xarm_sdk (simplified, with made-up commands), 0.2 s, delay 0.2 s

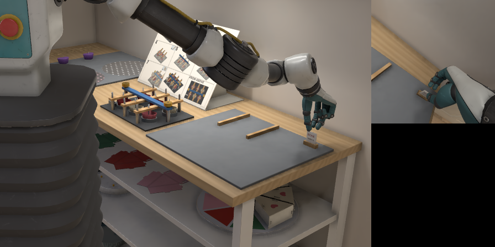R 349 -741 872, 0 0 -100, 64 -77 0, 14, tips 15 32 124, 23 62 125, 6 62 125, -10 40 66, -22 39 60. Base. Camera -1043 -349 1447, 92 -1 -38, -1 -100 1
arm.set_servo_cartesian([349.3, -740.8, 872.4, -179.9, 0.1, 39.9])
arm.set_gripper_position(127)
arm.move_thumb(15.3, 32.4, 124.1)
arm.move_index(23.4, 61.8, 125.0)
arm.move_middle(6.4, 61.6, 125.4)
arm.move_ring(-9.9, 40.4, 65.9)
arm.move_little(-21.6, 39.0, 59.6)
base.move(0.0, 0.0, 0.0)

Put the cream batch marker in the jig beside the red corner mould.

arm.set_servo_cartesian([346.3, -740.0, 852.4, -179.9, 0.1, 39.9])
arm.set_gripper_position(130)
arm.move_thumb(15.4, 32.1, 124.2)
arm.move_index(23.4, 62.0, 125.1)
arm.move_middle(6.4, 61.6, 124.8)
arm.move_ring(-9.9, 40.4, 66.0)
arm.move_little(-21.0, 39.1, 59.1)
base.move(-0.1, 0.0, 0.0)
